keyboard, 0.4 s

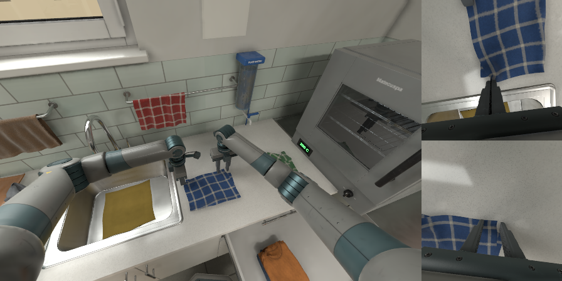R 65 741 515, 0 100 0, 96 0 29, 41. L -140 725 428, 0 100 0, 29 0 -96, 2. Base. Head 3 45. Camera 1669, 0 71 70, 100 0 0

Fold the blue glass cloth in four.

R> f2 L> x2
